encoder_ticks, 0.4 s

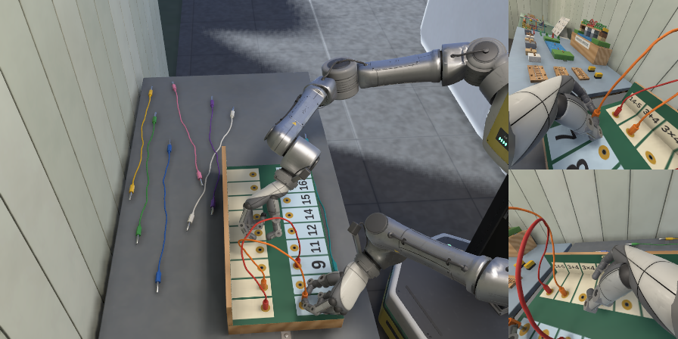R joints 63 45 -57 76 -127 39 -93, 809 -87 110, 25 66 -71, 94 -35 0, 10, tips 17 32 122, 18 70 124, 7 47 80, -11 44 72. L joints 80 40 -87 93 -158 73 -15, 772 86 81, 67 -43 -61, -55 -84 -1, 2, tips 17 -36 122, 20 -61 124, 7 -48 69, -11 -46 61. Torso joints 642. Base. Camera 1092 556 1056, -27 -65 -71, -93 38 0
2770,2563,1401,2910,601,2488,986,10,17,32,122,18,70,124,7,47,80,-11,44,72,2961,2505,1057,3104,255,2876,1877,2,17,-36,122,20,-61,124,7,-48,69,-11,-46,61,642,0,0,2048

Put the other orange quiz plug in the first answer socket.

2770,2563,1401,2909,602,2488,985,10,17,31,122,18,70,124,7,47,80,-11,43,71,2954,2500,1055,3095,248,2870,1879,0,18,-46,119,21,-51,119,7,-48,68,-11,-46,61,642,0,0,2048
